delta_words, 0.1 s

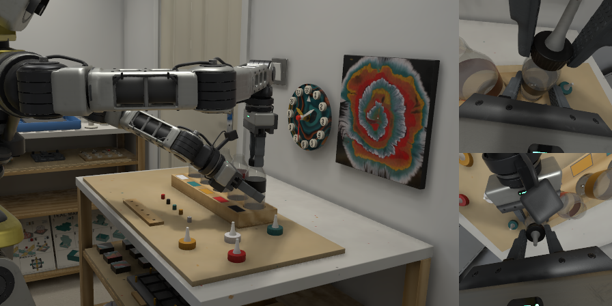R 75 282 1234, 0 100 0, -21 0 98, 36. L 76 367 1234, 80 57 18, 21 0 -98, 50. Base. Camera 448, 1 21 98, 100 -3 0

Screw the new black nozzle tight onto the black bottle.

R right 1 down 2 away 1 cw 28 close 10 L right 1 down 3 away 1 tipaway 0 close 9 B500500500
